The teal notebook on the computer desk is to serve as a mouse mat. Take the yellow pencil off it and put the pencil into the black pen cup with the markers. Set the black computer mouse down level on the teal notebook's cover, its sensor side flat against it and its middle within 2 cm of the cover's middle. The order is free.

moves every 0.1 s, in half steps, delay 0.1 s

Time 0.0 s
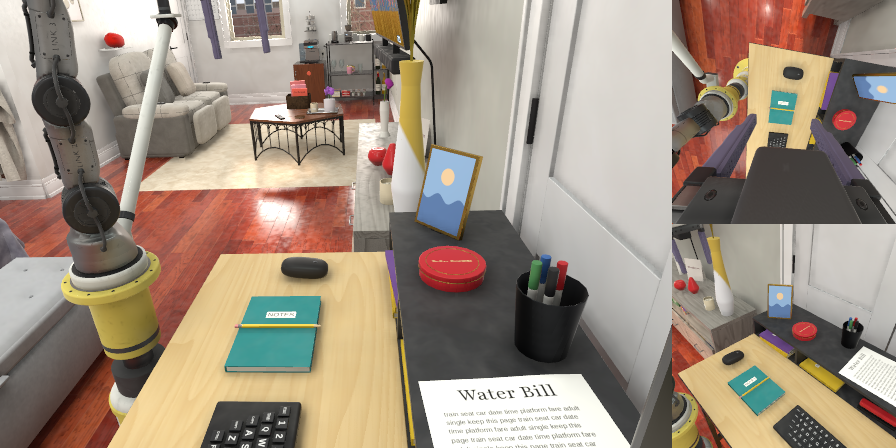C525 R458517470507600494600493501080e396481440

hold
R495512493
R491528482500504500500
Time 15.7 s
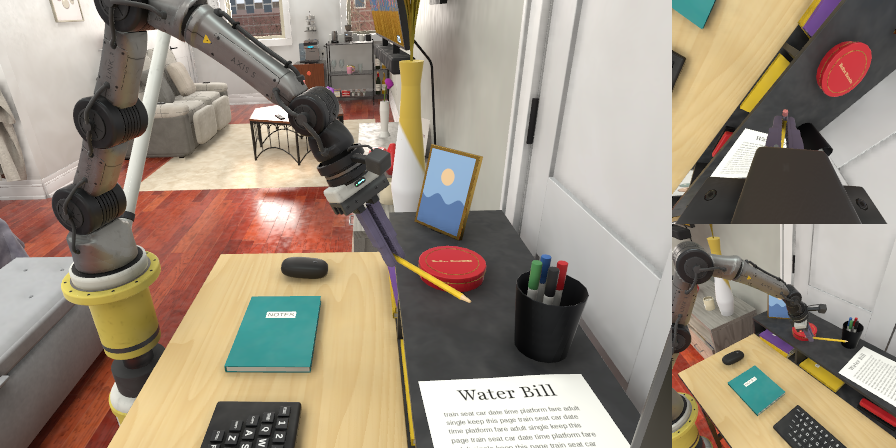C525 R522585395546589492579464550006e434494420

R519448493538536474500
R522450492539536475500
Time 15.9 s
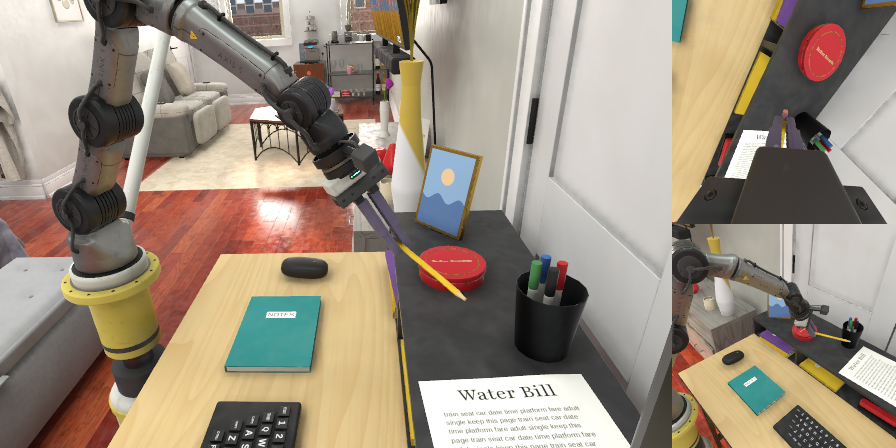C525 R524579394553585497581450532006e431492419

R523450491541534477500
R523448491542534478500
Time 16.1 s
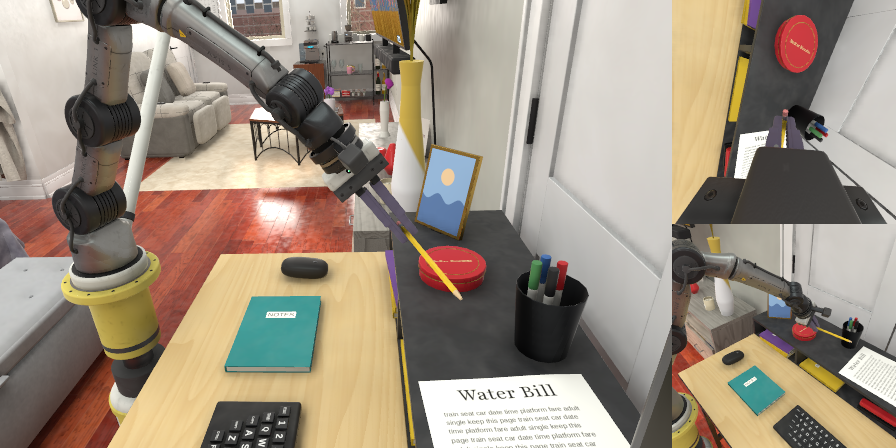C525 R526574393561579502579440513006e428491418

R523450491542532478500
R525452489544530479500
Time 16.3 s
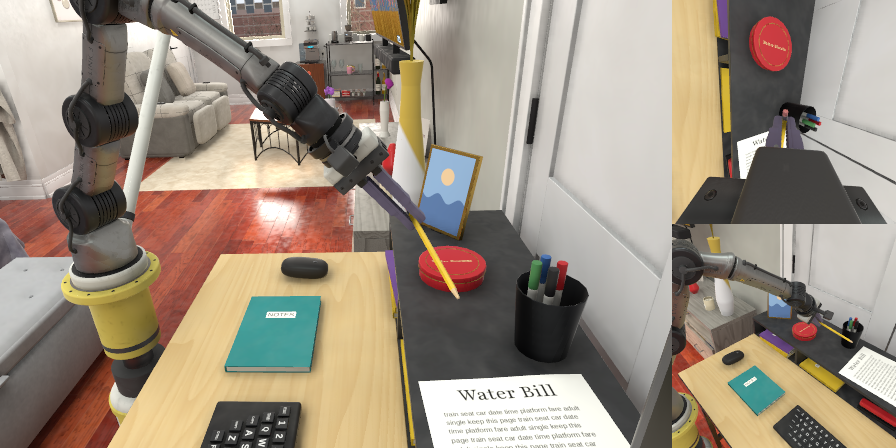C525 R529568392568573506574433492006e427491417

R526452488547528482500
R530452486548526483500
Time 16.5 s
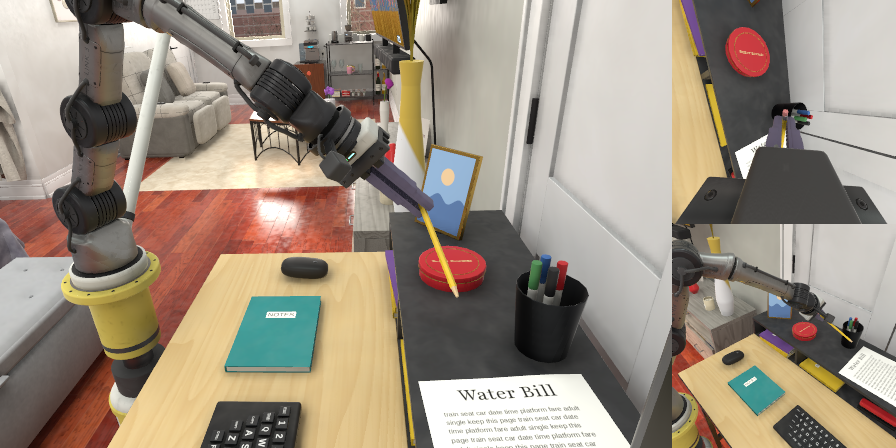C525 R532562391574567510566431472006e426491416

R530454486550526482500
R530454483550524482500
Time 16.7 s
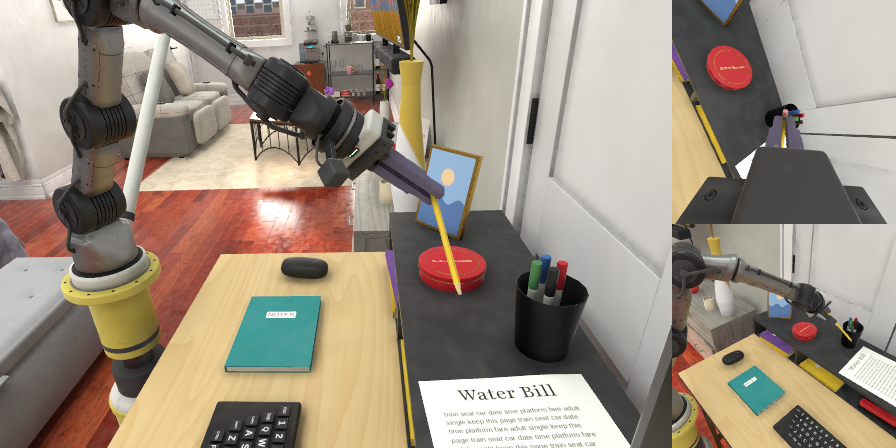C525 R535557390579560514558434453006e426491414

R531458482550522484500
R533458483551520486500
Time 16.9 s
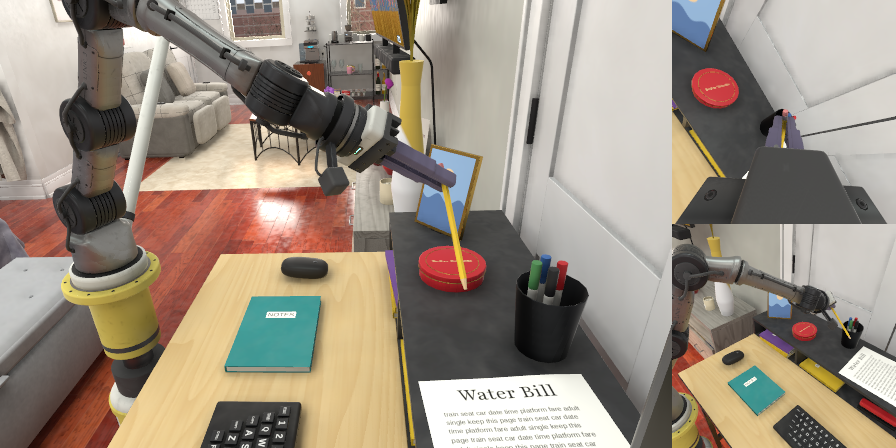C525 R538552388584551518549441436006e427492412

R535460480554518488500
R536462478556516490500
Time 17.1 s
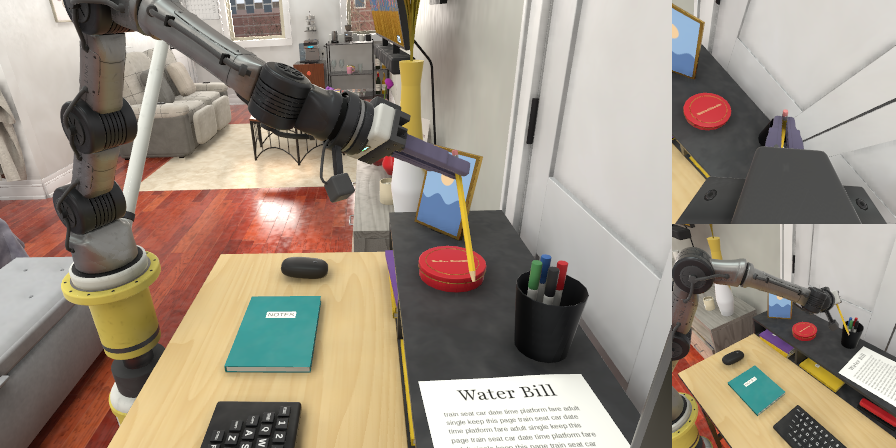C525 R541549386587545520543450425006e429494410

R539466475555516491500
R544470469554516495500
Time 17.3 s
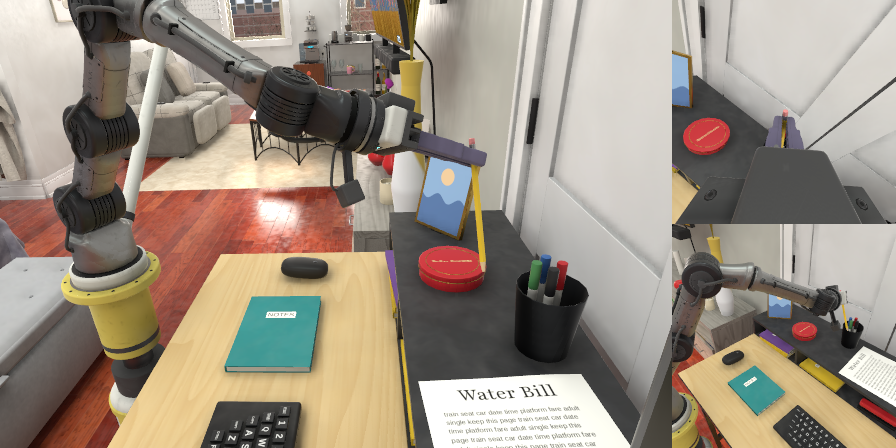C525 R546543383590535524535471411006e431496407

R558476462547514500500
R566482456538510501500
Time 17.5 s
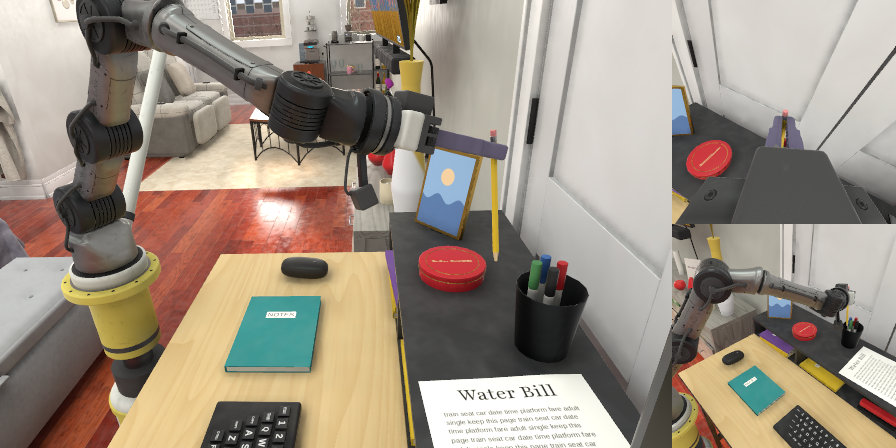C525 R552540380592530525530489405006e435499404

R559494461523506501500
R543502471
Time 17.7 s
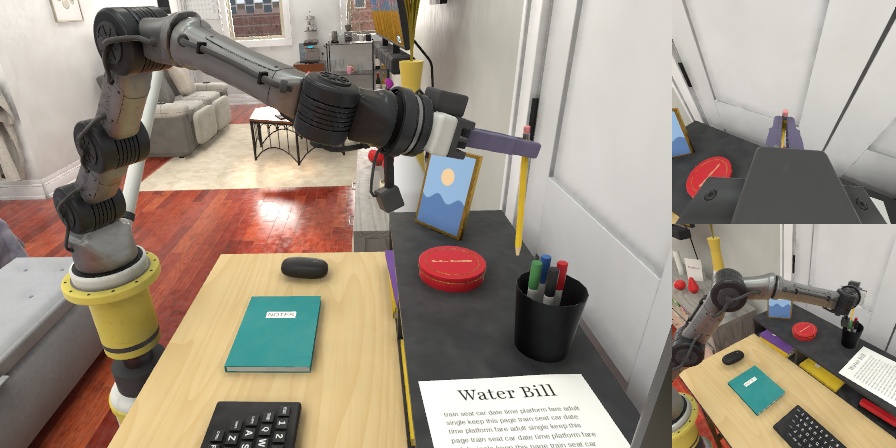C525 R559539375592528526527501404006e441505399

R523502485
hold
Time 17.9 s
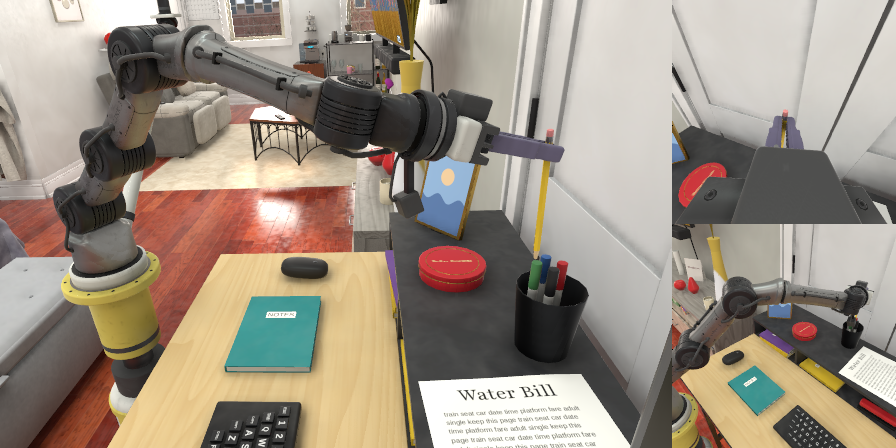C525 R563539372593527526526503404006e445511397

hold
hold
R503514500
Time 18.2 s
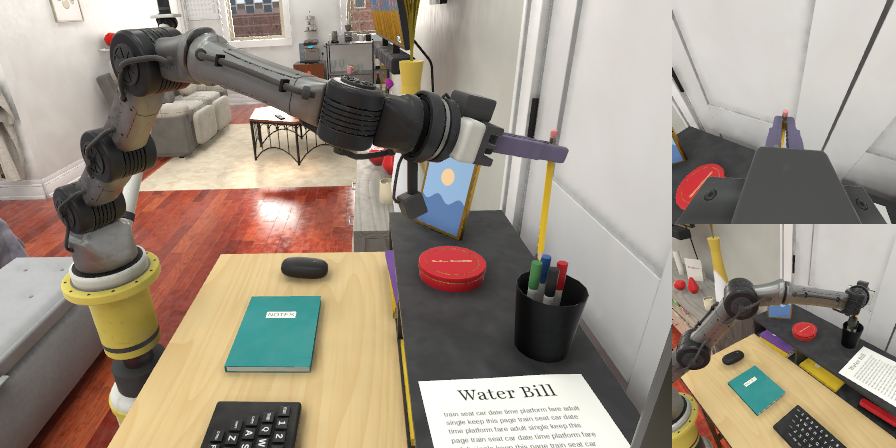C525 R563539372593527526526502403006e445511396

R504532501
R504550501501500498500
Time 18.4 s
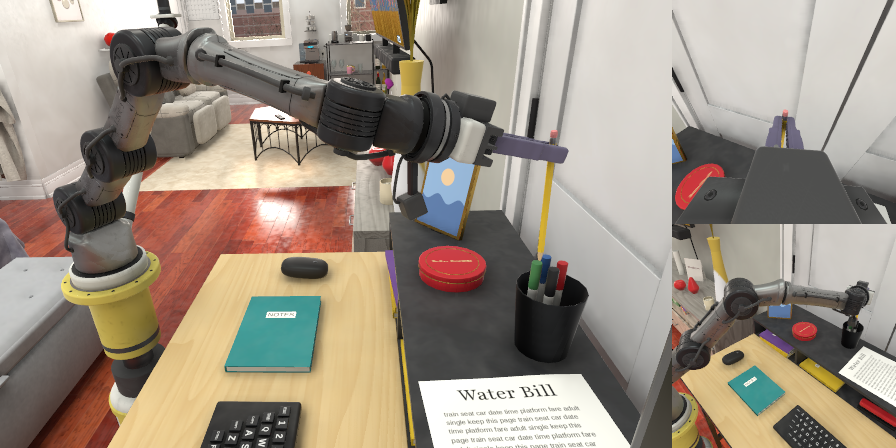C525 R564540372593527526526502403006e446512396

R502560501
R502570501
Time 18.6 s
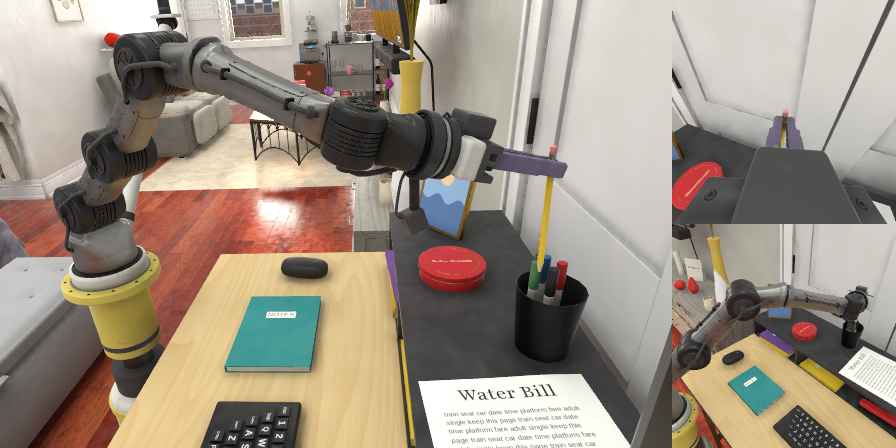C525 R564546372593527526526503403006e447513396

R503574503
R503578503
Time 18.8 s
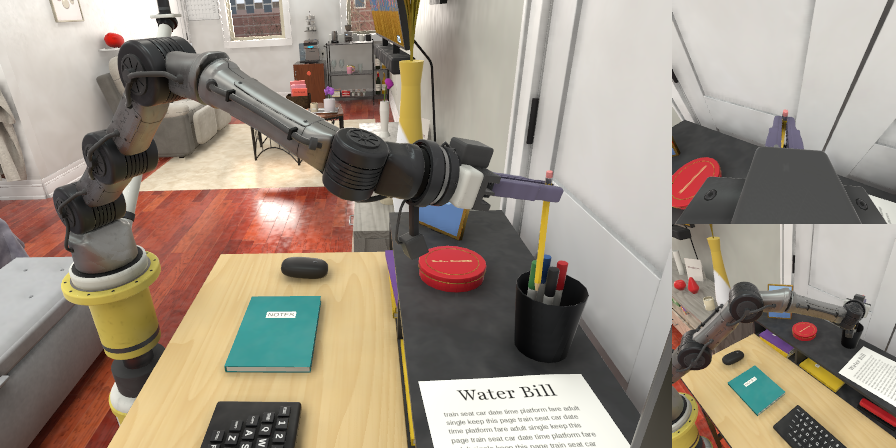C525 R564551372593526526526503403006e448515395

R502576501
R502570501
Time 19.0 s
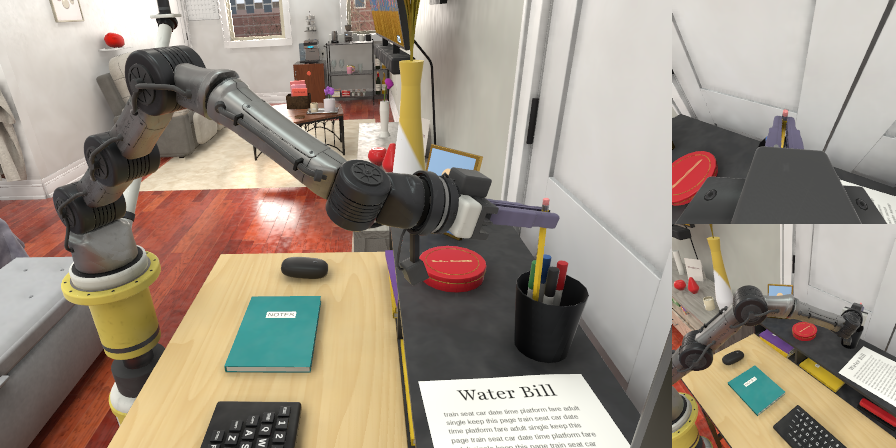C525 R565562373593526526526503403006e450518394

R503562500
R503546500
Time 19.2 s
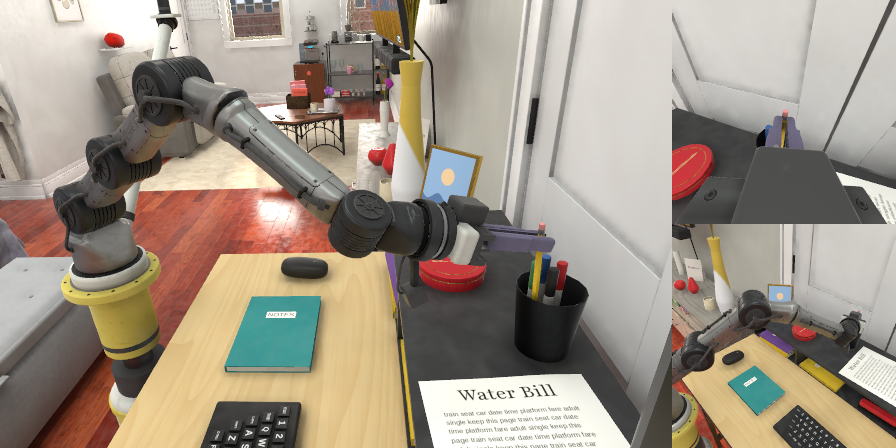C525 R565570373593526526526503403006e452521393

R502530501
R500514500
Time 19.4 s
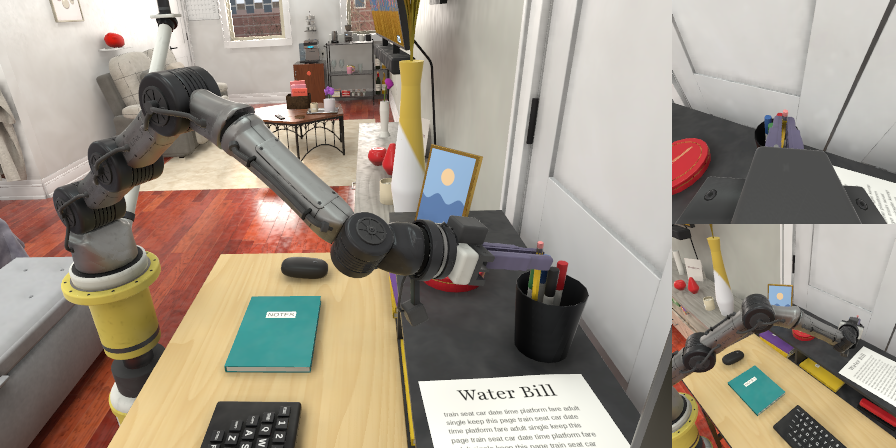C525 R565575373593526526526503403006e453524392

hold
hold
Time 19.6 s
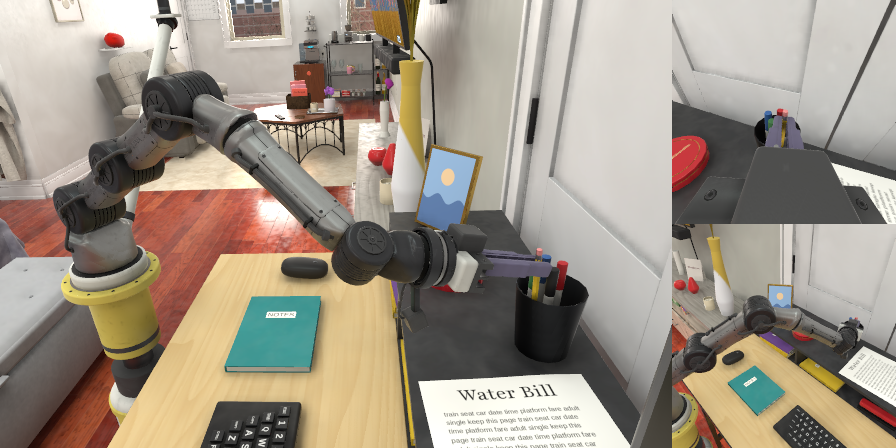C525 R565577373593526526526503403006e454524392

hold
R500502500499500502518
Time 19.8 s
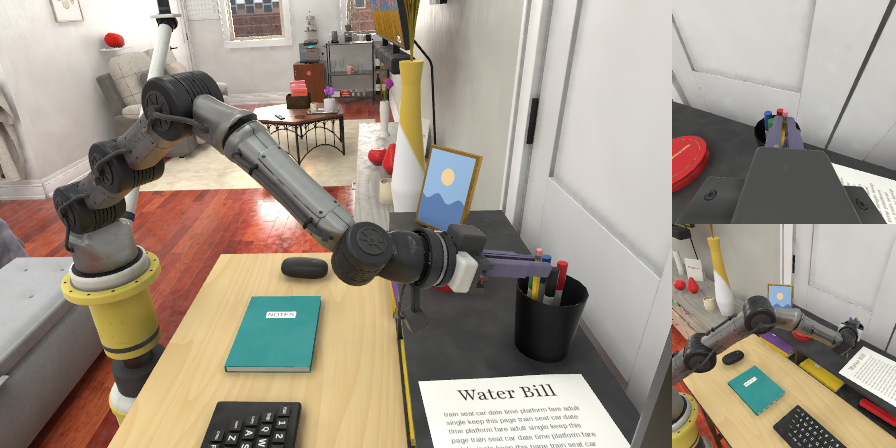C525 R565577373593526526526503403006e454524391

hold
hold
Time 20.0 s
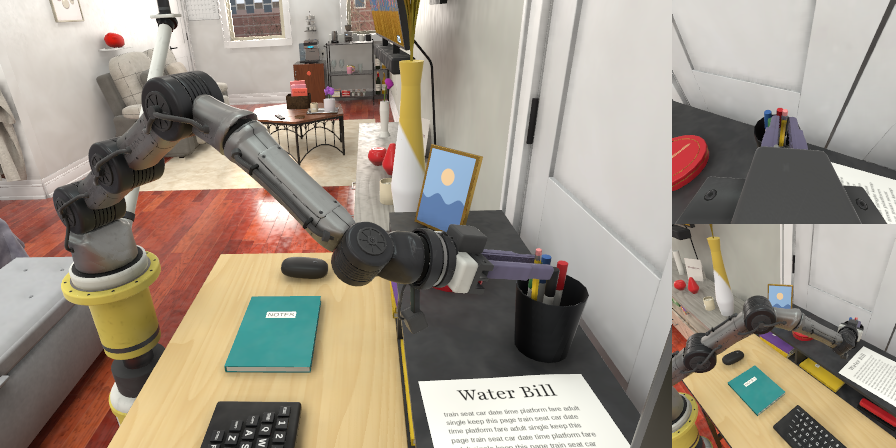C525 R565577373593527526526503403020e454525391

hold
hold
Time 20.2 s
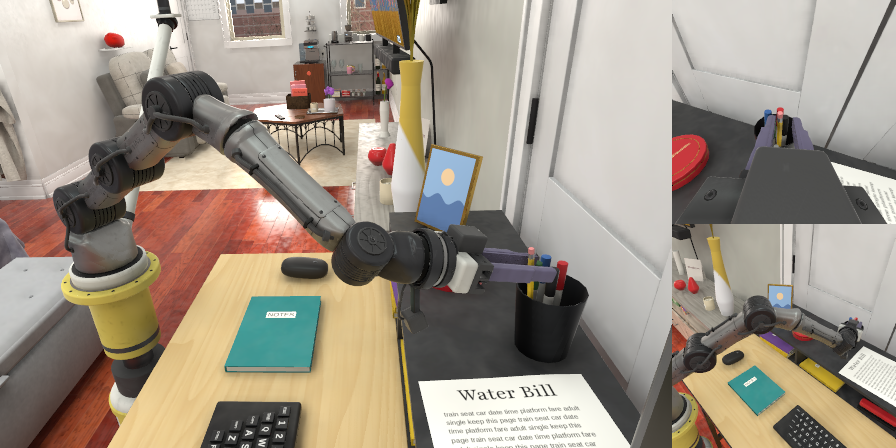C525 R565577373593527526526503403024e454525391

hold
R479494498
R453486494
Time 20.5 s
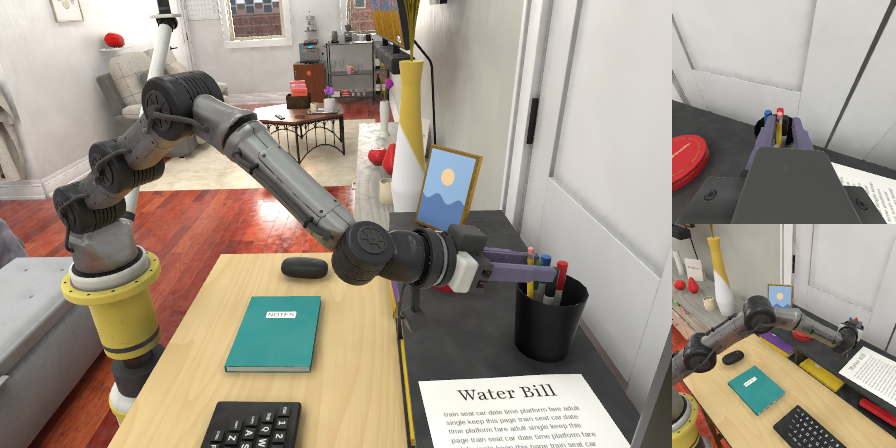C525 R565577373593527526526502403024e454524392

R423482501
R402482514
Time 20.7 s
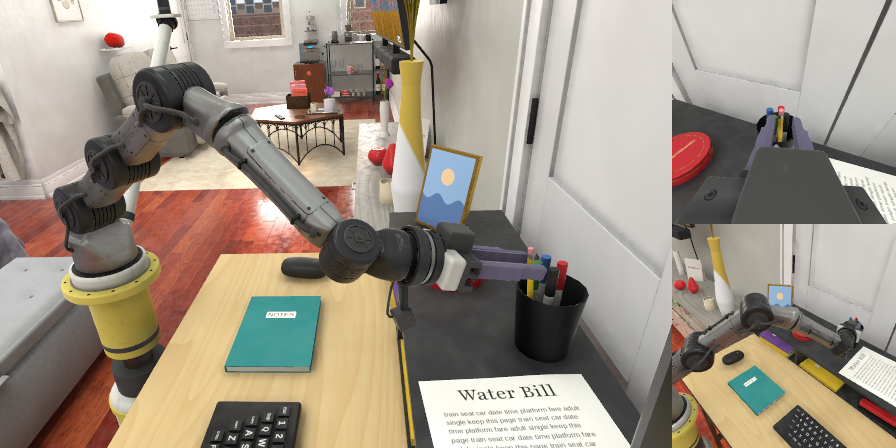C525 R560576372593527526526502403024e451521391

R395482532500500503500
R395488547502502507500
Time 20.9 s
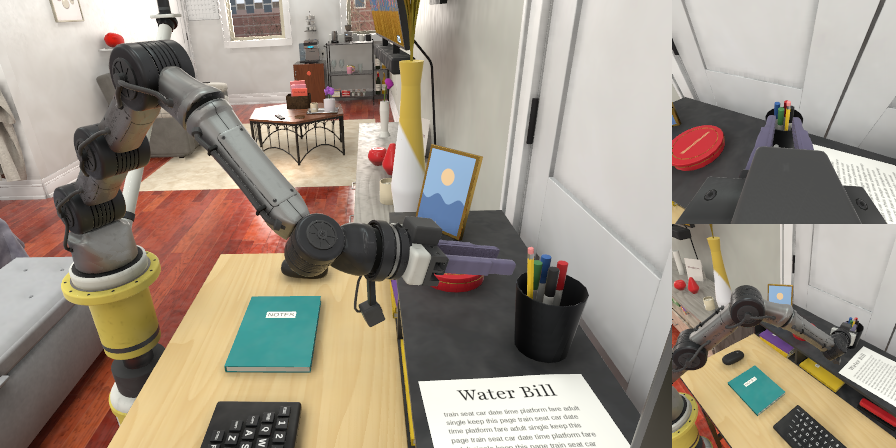C525 R549574373593527525526502403024e444513392

R399494561501502514500
R403500572500502518505
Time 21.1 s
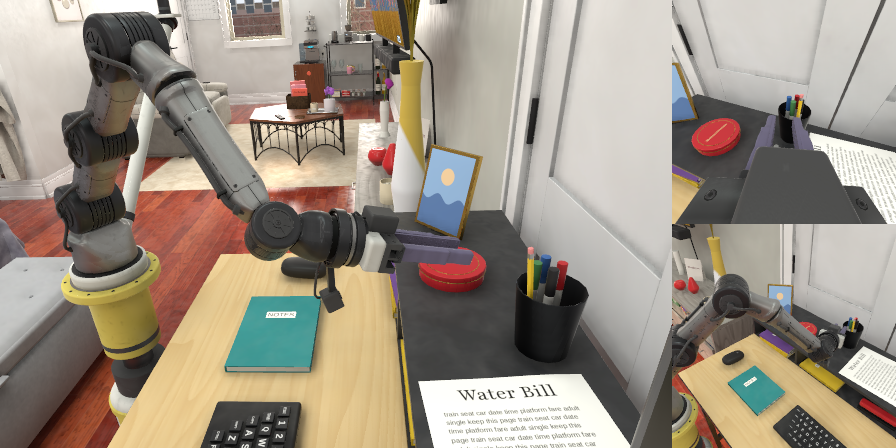C525 R538572378593529524525503403024e437505396

R409506580501502524500
R412512586498504530509
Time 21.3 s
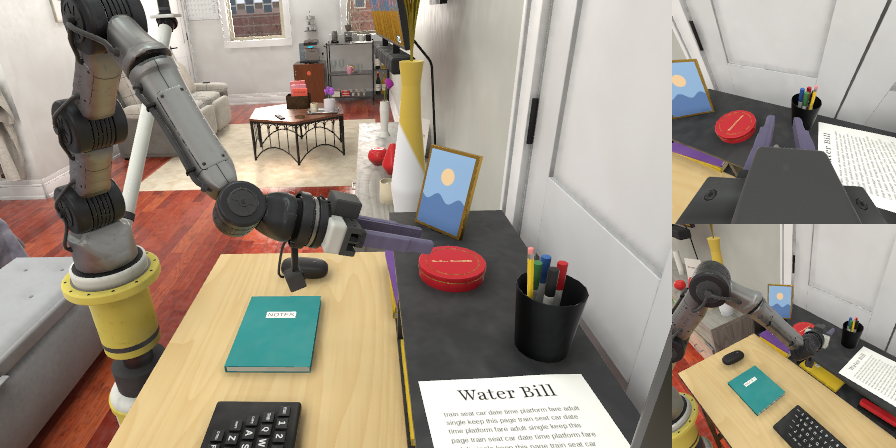C525 R529572384591533524523504403026e430497402

R417514589497504531500
R420518592497504531511
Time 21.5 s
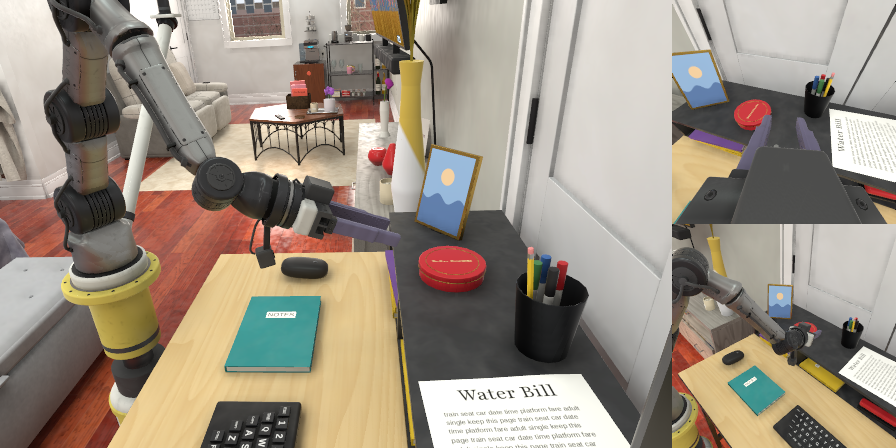C525 R517573395587544521521507402038e422491410

R425522596496506533500
R427524596496506533511
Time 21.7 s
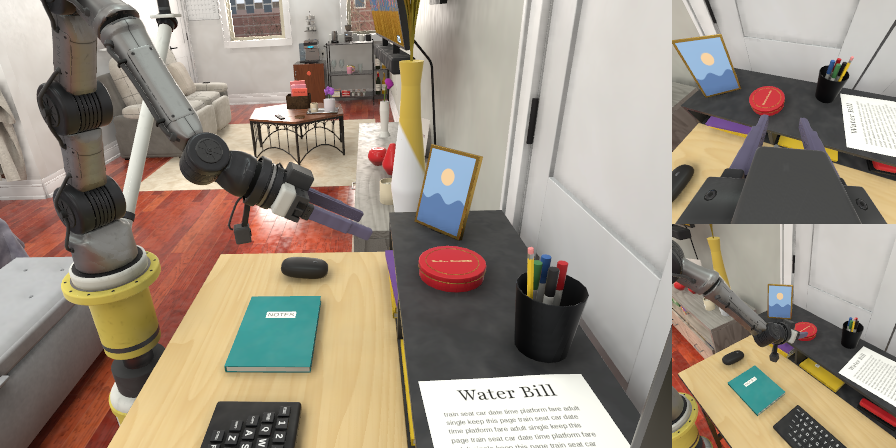C525 R508575405582554519518508402049e415486418

R432526597497506531500
R436528595496506530510
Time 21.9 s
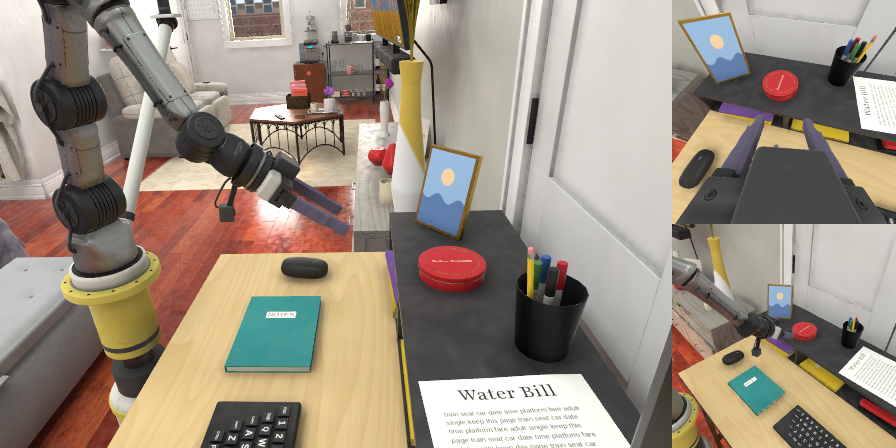C525 R499577415575564516514508401060e408483426

R454522571496504523500
R471516546498502514500
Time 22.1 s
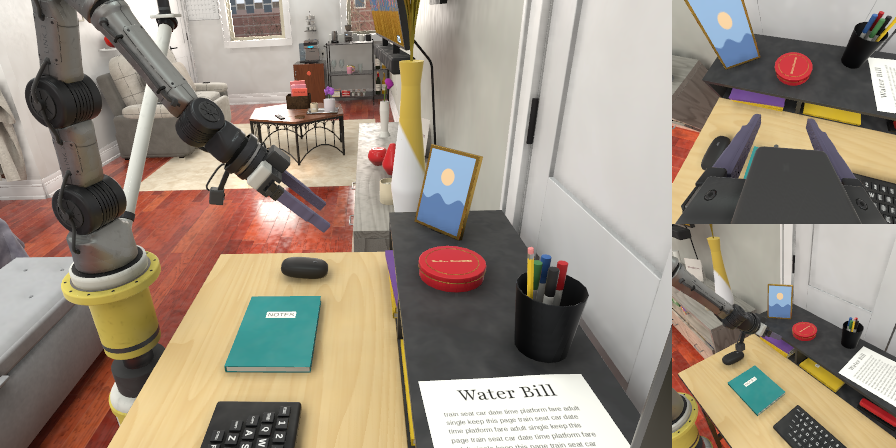C525 R492580426567573512510507401070e401482431

R478514536499502510500
R479514534499502510500
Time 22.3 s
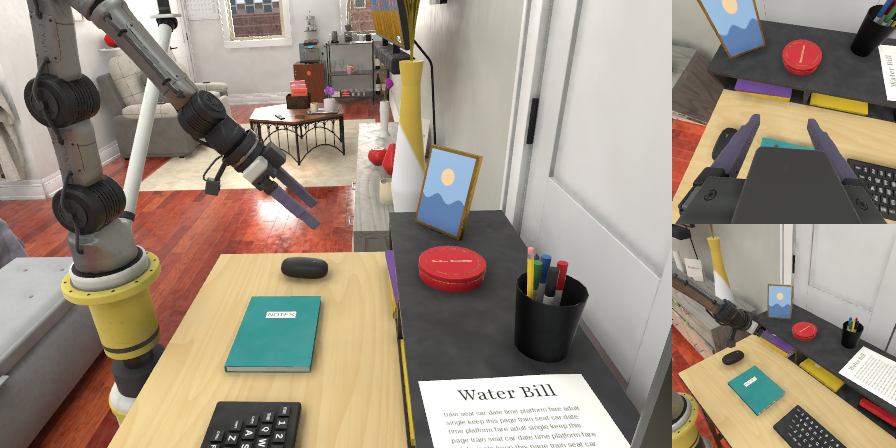C525 R489582431563577511509506401070e399481433

R479514534498502512500
R480514533498504512508
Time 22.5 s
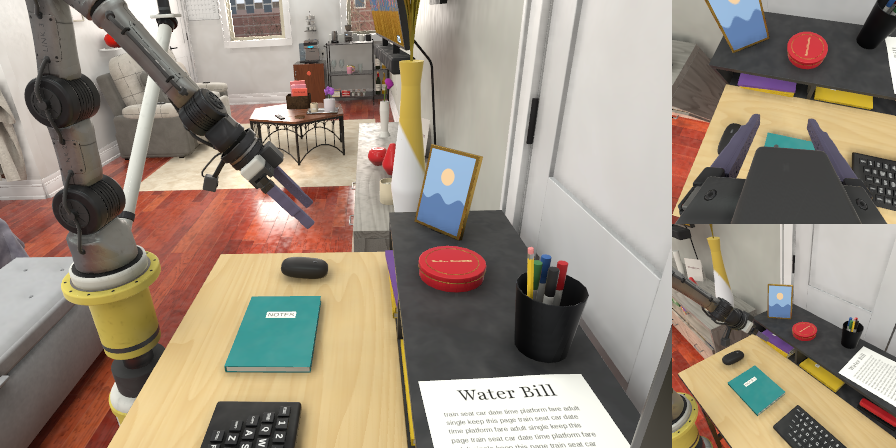C525 R486583435561579510508506400070e398481434

R485512527499504510500
R488508521499502507500
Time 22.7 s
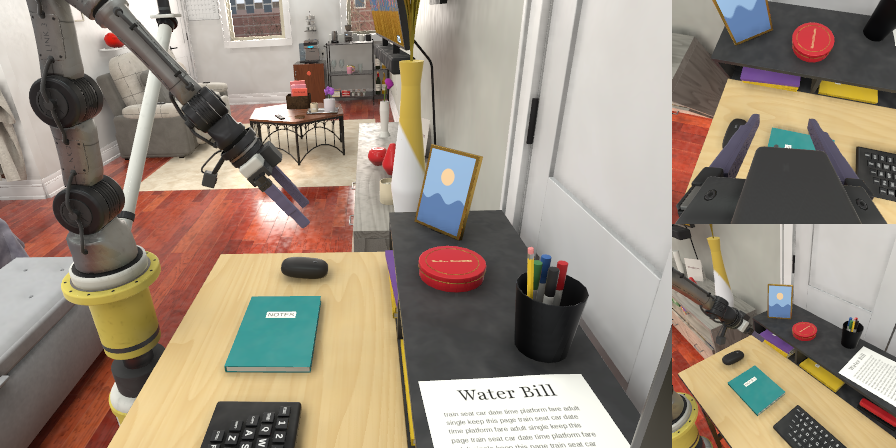C525 R484585439558581508506505400077e398481435

R489508519499502507500
R490508521499502507500
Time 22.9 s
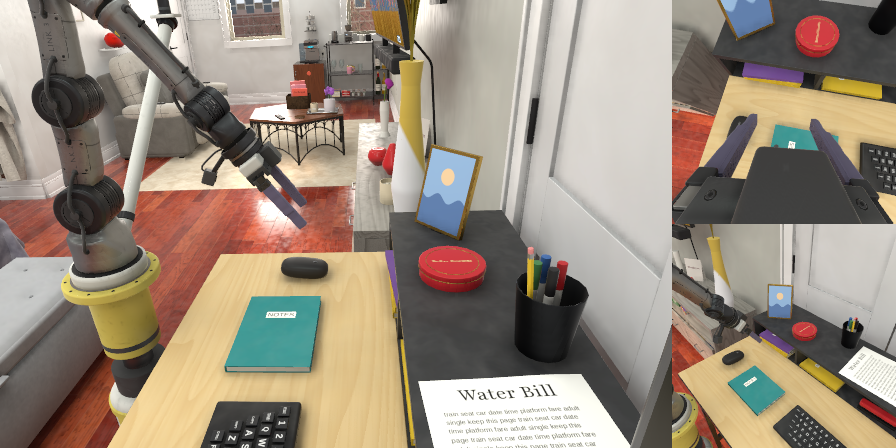C525 R483586441556583508506505400078e398481435

R490508521499502507500
R489508519498504506500
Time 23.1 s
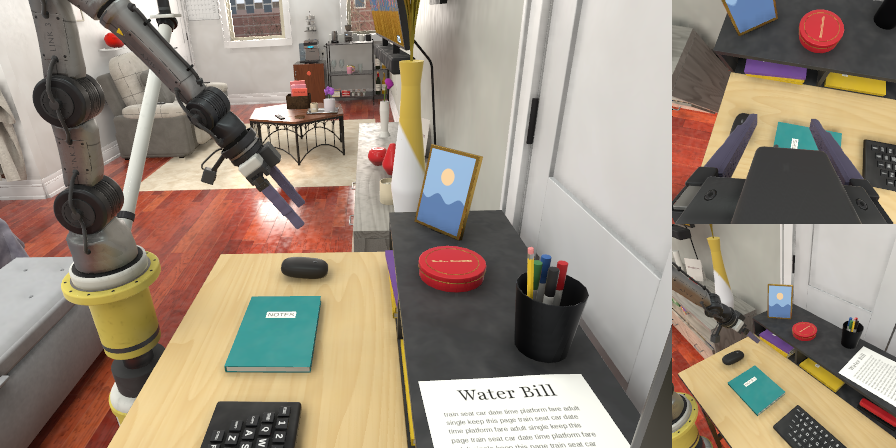C525 R481587443554584507505505400078e398481436

R489508519498504506500
R489508522498502506500
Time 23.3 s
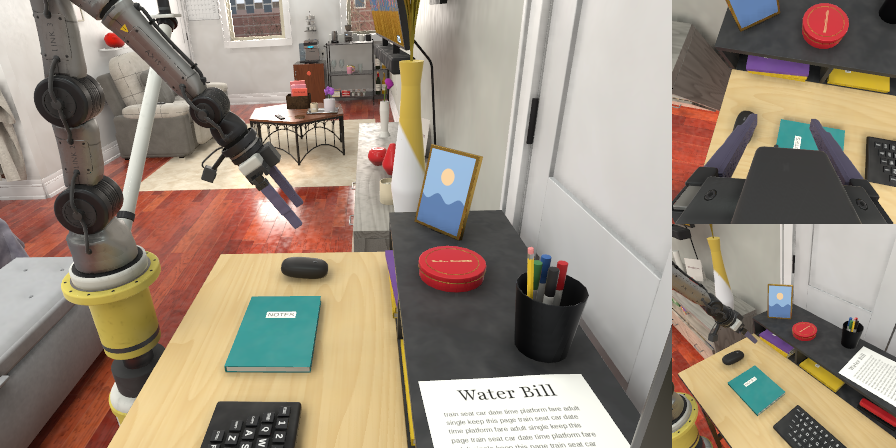C525 R480588445552585506504505400078e398481436

R490508521499502507500
R487514525498504509500
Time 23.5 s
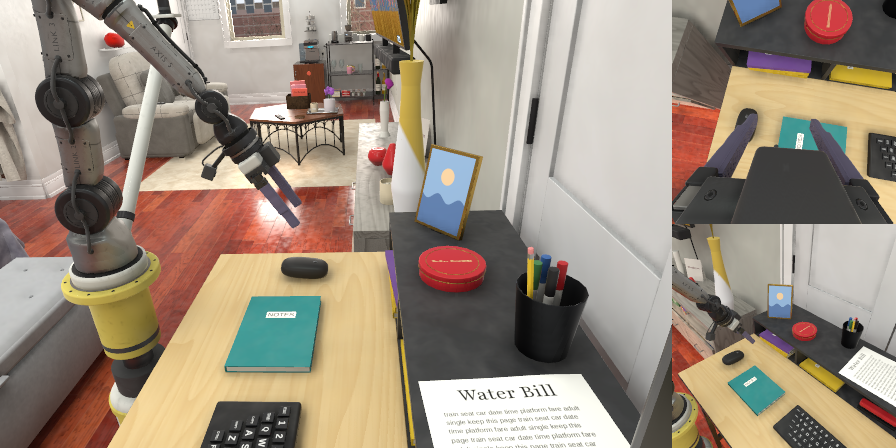C525 R479589448550586505503504400078e399481437

R478526544498504512500
R473534561498506514500e523514522
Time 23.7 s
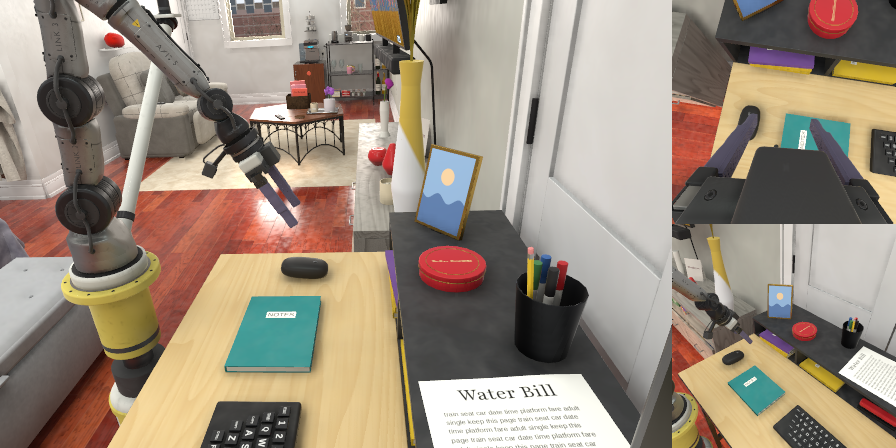C525 R478590450547588504502503400078e400481438

R472546571497508516500
R469566586497508516500
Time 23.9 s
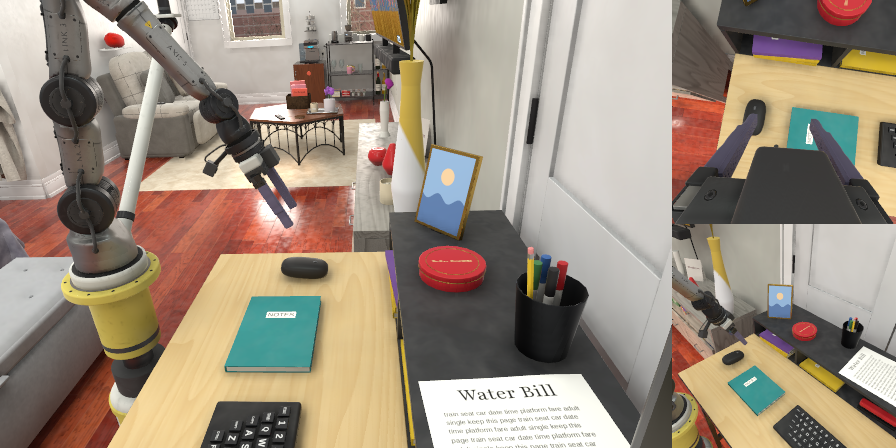C525 R475593456543590502500503400078e402482440

R476580582497506513500
R490590568
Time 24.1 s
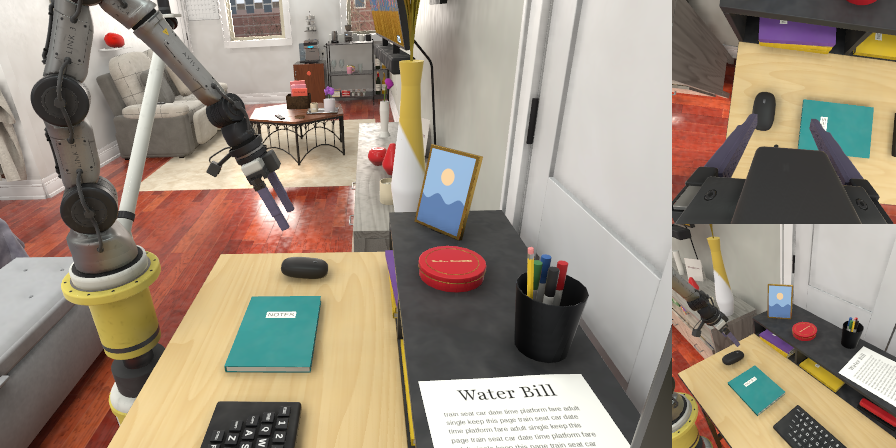C525 R472600466538593499497501400078e408485445

R500590550502502504500
R507572526
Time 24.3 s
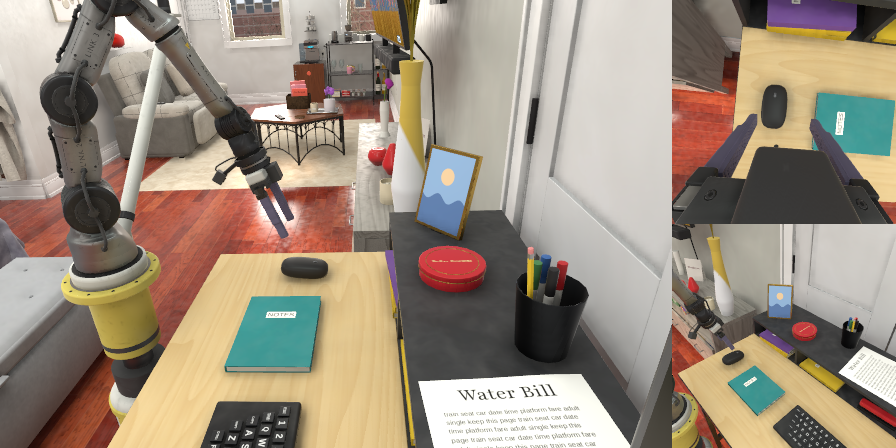C525 R470610473535594497496499400078e415490453

R508548509
R506522502
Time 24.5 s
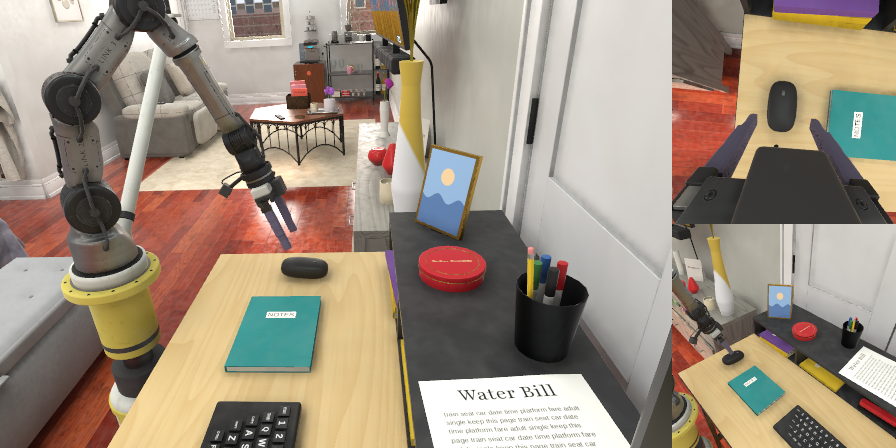C525 R471618477534594498495499400078e420496458

hold
hold
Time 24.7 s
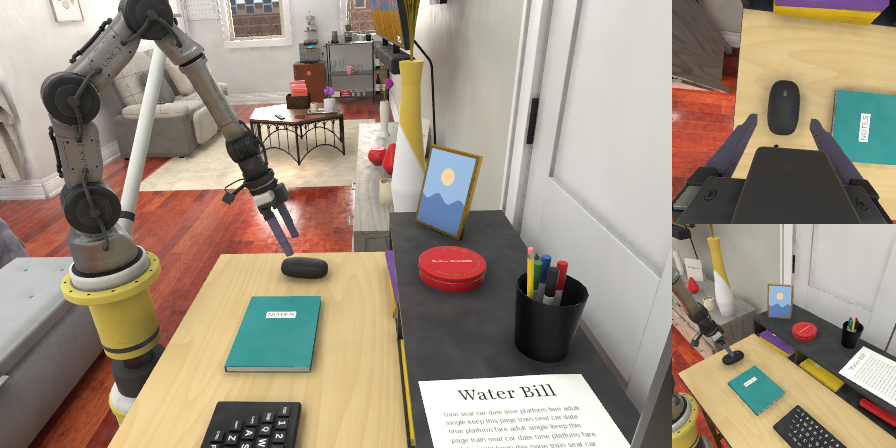C525 R472621477534594498495500400078e422498458

hold
R500500500
hold
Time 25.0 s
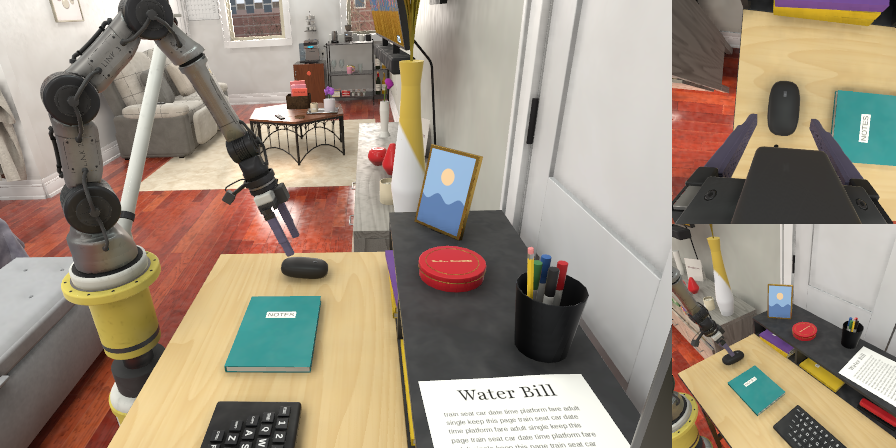C525 R472621477534594498495500400078e422498458

R504510501
R510524501
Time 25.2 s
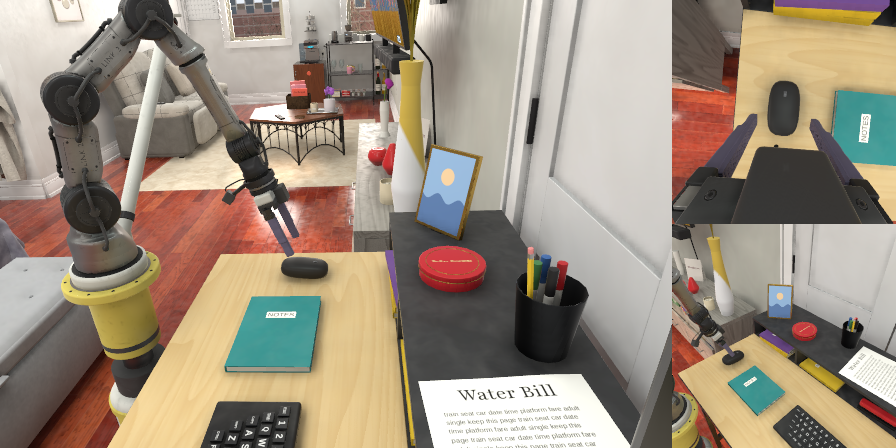C525 R472621477534594498495500400078e422498458

R514542499500498500500
R521556500
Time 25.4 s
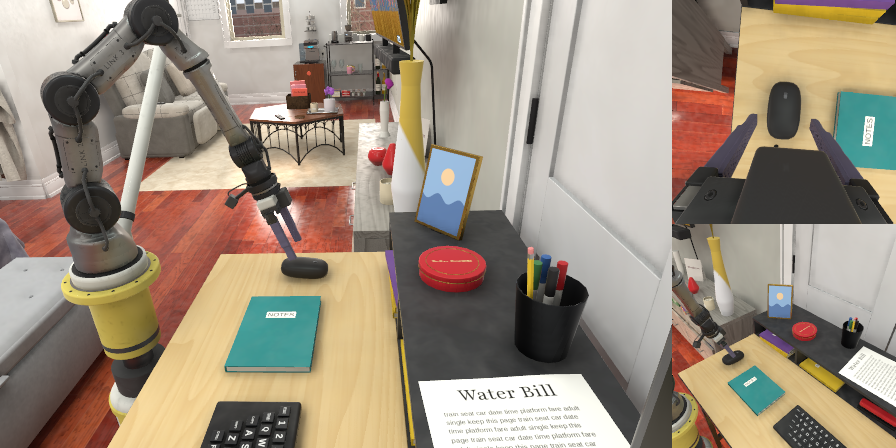C525 R473625477534594498495500400078e423500459

R521556500
R517546499
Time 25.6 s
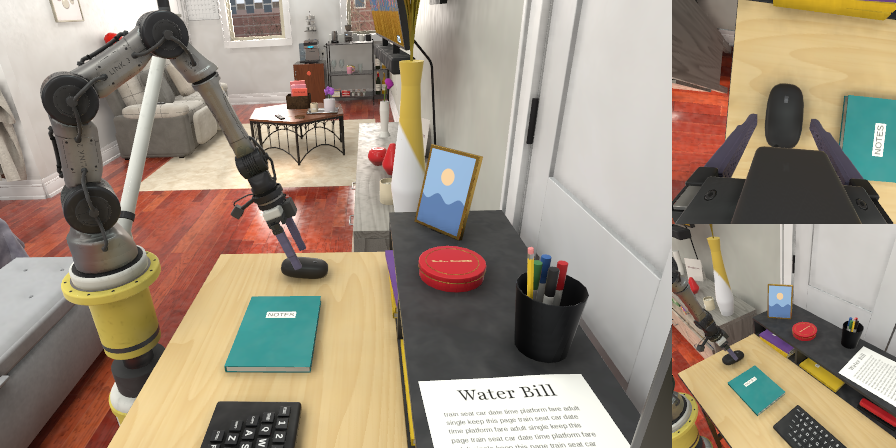C525 R476632477534594499496500400078e426506460

R511532499
R508524499
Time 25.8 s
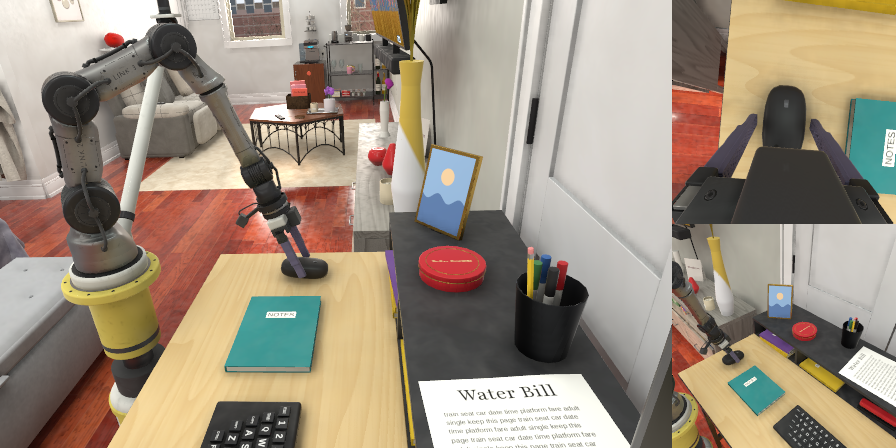C525 R477636477534594499496500400078e429511461

R506514500
hold
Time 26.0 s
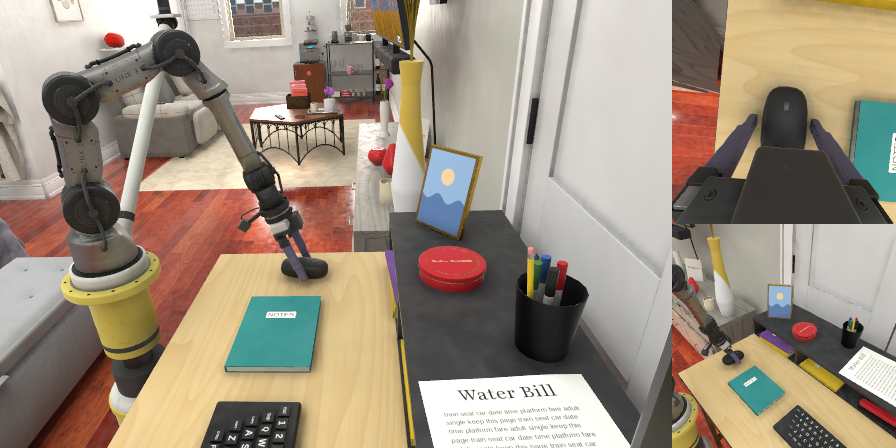C525 R478639477534594499496500400078e430513461

hold
R500500500500500500460
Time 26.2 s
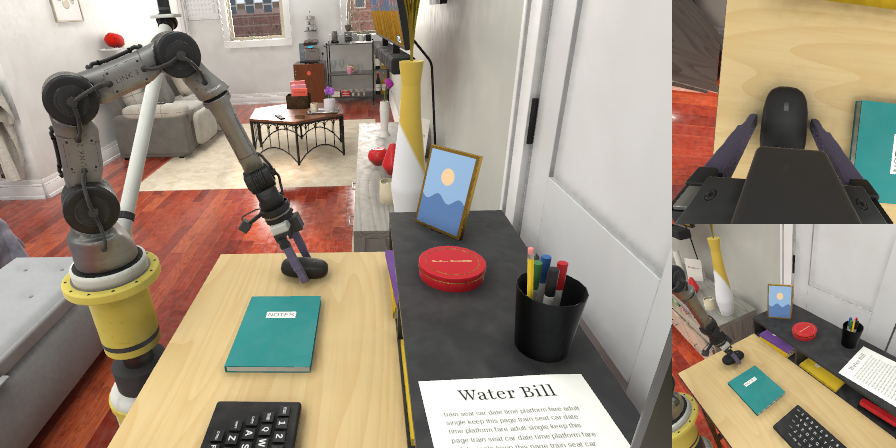C525 R478639477534594499496500400078e430514461

R500500500500500500460
R500500500500500500460
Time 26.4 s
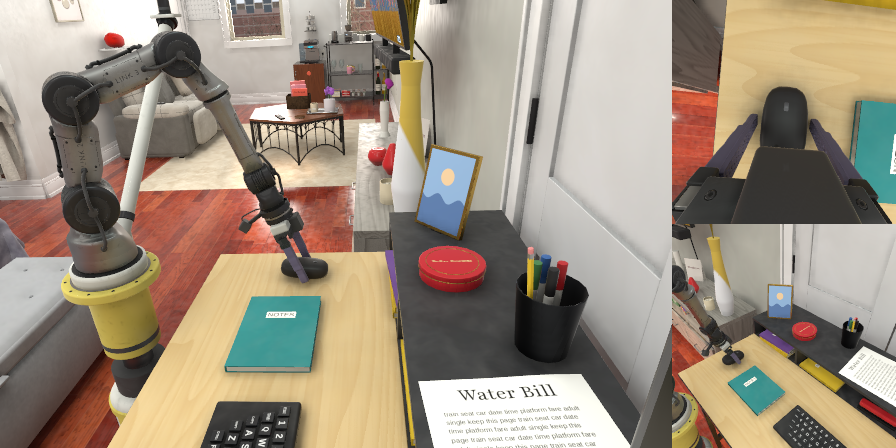C525 R478639477534594499496500400069e430514461

R500500500500500500490
R500500500500500500490
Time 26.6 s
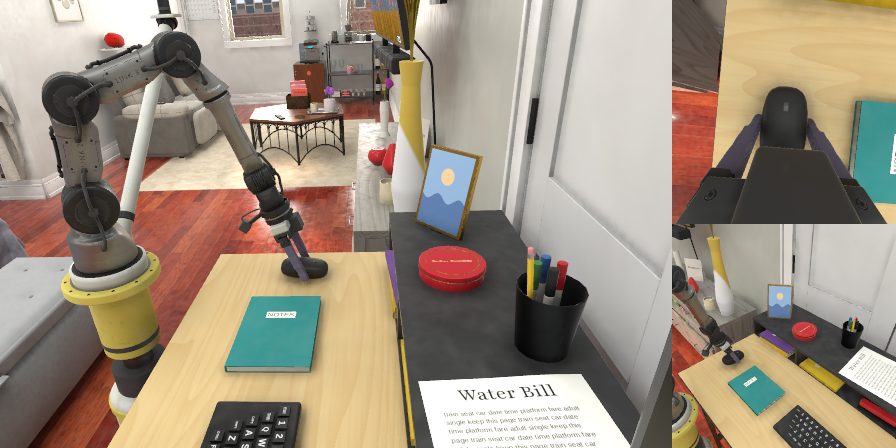C525 R478639477534594499496500400062e430514461

R500500500500500500490
R500500500500500500490
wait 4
R500482497
R499464489
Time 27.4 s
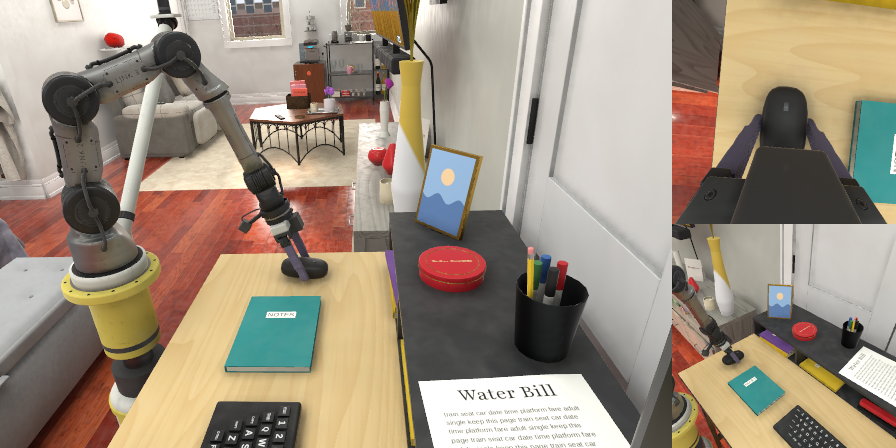C525 R478639477534594499496500400062e430514461

R493452465
R488446443
